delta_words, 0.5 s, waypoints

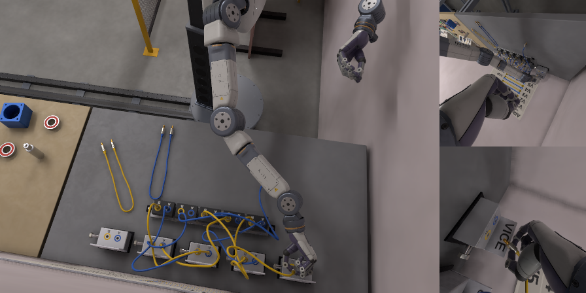R 210 1075 24, -45 39 -81, 87 1 -49, 1, tips 19 35 105, 19 57 108, 7 45 63, -10 43 56, -22 42 51. L 416 852 584, 14 -4 -99, 85 -50 14, 0, tips 14 -47 122, 22 -51 126, 4 -49 125, -13 -51 122, -28 -53 109. Base. Camera 1184, -1 92 38, 100 1 0

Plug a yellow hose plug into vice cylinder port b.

R left 6 down 9 near 7 tipnear 9 cw 1 tipleft 6 close 1t501513493i502486491m500499500r500500500l500500500 L right 0 open 1t504479489i497516493m501505497r500499500l500500500 B500500500
